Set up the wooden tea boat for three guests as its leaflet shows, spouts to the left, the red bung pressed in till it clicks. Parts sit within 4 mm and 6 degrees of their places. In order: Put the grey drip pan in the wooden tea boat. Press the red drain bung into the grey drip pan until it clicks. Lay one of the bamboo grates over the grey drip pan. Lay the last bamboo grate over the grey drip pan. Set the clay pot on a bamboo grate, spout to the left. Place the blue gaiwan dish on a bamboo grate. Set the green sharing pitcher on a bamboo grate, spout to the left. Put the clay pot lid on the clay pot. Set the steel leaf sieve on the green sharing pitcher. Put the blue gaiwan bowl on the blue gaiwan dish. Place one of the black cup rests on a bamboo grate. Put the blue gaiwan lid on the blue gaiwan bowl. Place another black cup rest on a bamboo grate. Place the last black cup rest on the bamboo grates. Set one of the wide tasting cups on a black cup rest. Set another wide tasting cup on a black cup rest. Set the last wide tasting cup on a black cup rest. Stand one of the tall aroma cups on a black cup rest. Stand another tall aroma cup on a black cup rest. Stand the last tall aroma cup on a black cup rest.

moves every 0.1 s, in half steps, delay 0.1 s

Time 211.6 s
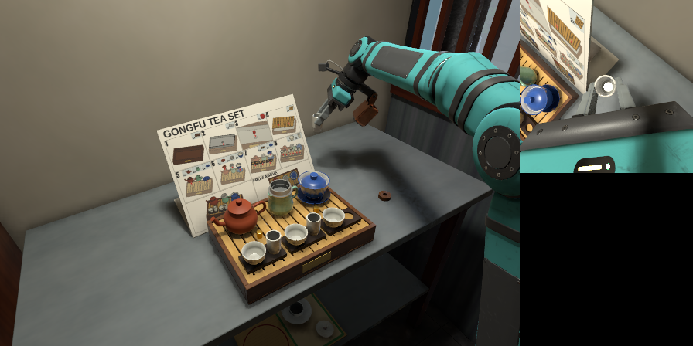C534 R542614476445583508514499599032

R523498365498484498500
R519498363500484500500
R514498362500484500500
R510498362500484498500
R509498364500484498500
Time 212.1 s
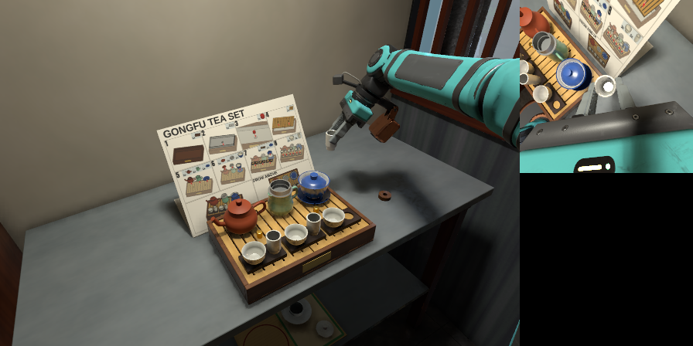C534 R546614446445583501502499600032

R509498364500484498500
R509498364498486500500
R509498364498486500500
R509502372498488500500
R509510385500488498500
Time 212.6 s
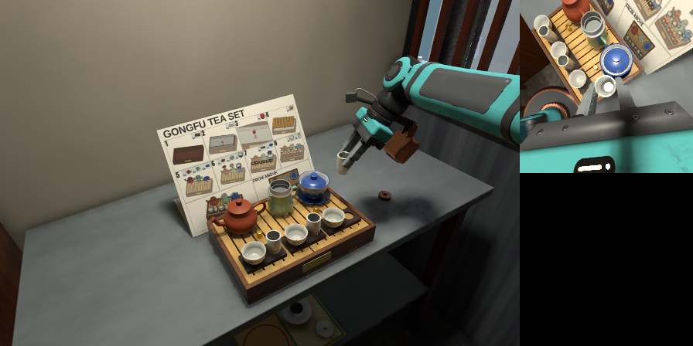C534 R548614416445584495491500600032

R510526415
R508538443500494500500
R505538473
R503528488
hold
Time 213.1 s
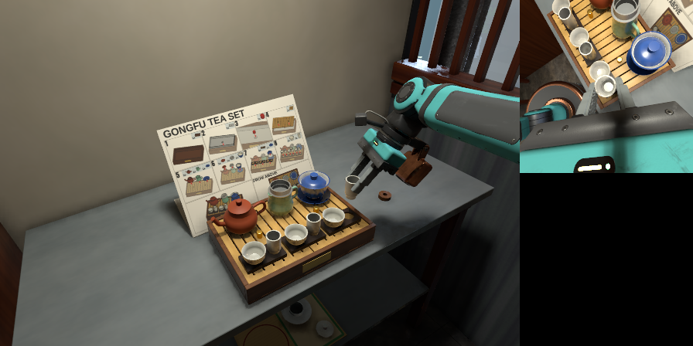C534 R550621401446584492486500599032

R500504498
hold
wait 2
R500506498
R500516498
R500530498
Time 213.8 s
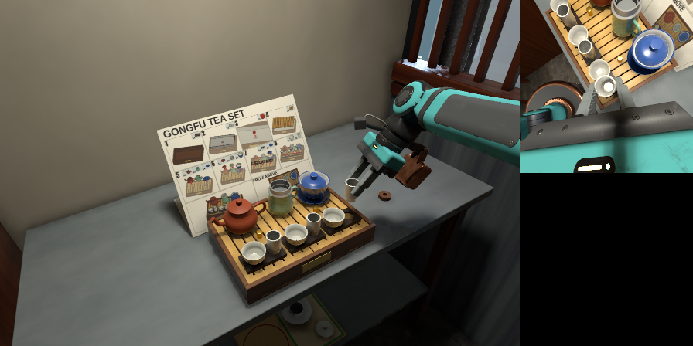C534 R550623401446584492486500599032

R500538498
R500542498
R500540498
R500536498
R500530498
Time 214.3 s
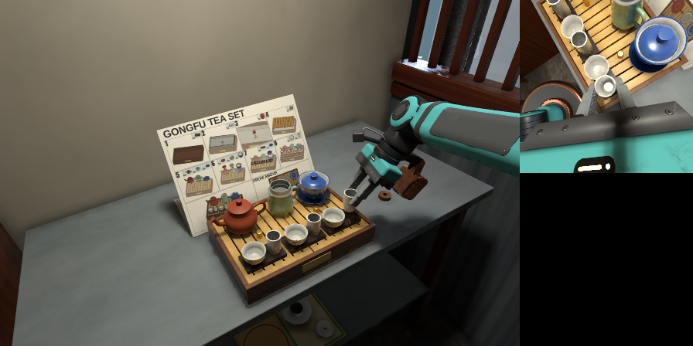C534 R549631401446584492486500599032

R500522498
R500516498
R502508498
R502504498
hold
